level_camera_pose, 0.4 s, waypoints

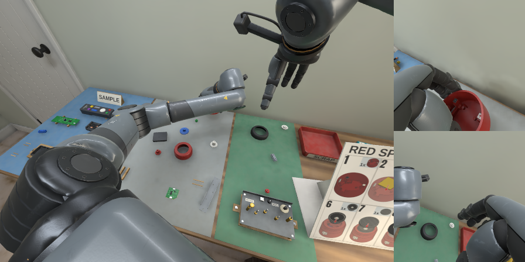R 187 230 337, 0 100 0, 57 0 82, 96, tips 17 -13 122, 29 106 123, 6 107 125, -18 107 121. L 73 489 602, 10 99 10, 73 0 -68, 69, tips 17 -1 124, 27 -87 125, 6 -87 124, -13 -42 57. Base. Camera 1387, 0 74 67, 100 0 0
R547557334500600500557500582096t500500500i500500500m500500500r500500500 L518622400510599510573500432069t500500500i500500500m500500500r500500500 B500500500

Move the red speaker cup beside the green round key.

L518616400510599510573500432055t500488501i500506500m500507499r500499499
